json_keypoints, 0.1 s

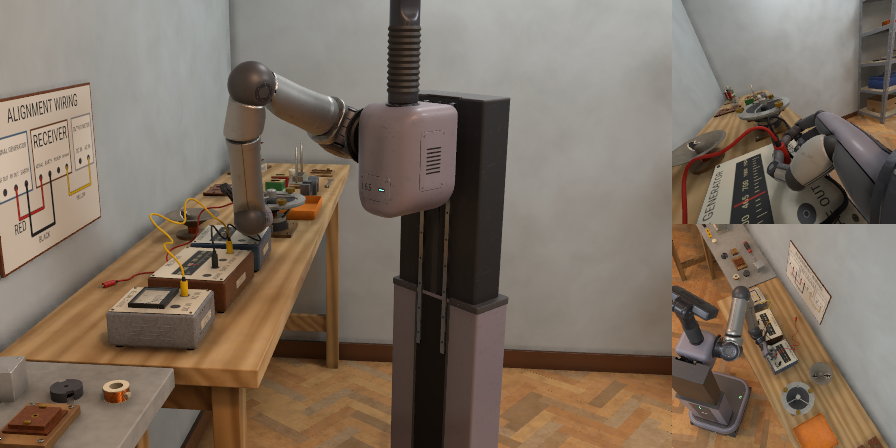R 197 -372 963, 0 -90 -43, -99 -5 11, 3, tips 15 28 91, 16 48 92, 5 38 52, -8 36 47. Base. Camera 1118 1075 1418, -62 -74 -26, -77 64 0
{"arm": {"points": [196.3, -263.3, 1014.3, 207.9, -371.3, 962.0, 185.1, -372.5, 964.4], "thumb": [14.6, 27.6, 90.5], "index": [15.7, 48.0, 91.6], "middle": [5.4, 38.2, 52.4], "ring": [-8.4, 36.0, 46.8]}, "base": [0.0, 0.0, 0.000]}

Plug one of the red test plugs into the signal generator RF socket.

{"arm": {"points": [200.3, -265.3, 1014.5, 210.4, -373.3, 962.4, 190.5, -374.4, 964.5], "thumb": [15.8, 34.2, 88.0], "index": [16.7, 42.0, 88.6], "middle": [5.5, 37.5, 53.1], "ring": [-8.3, 36.1, 46.8]}, "base": [-0.2, 0.0, 0.000]}
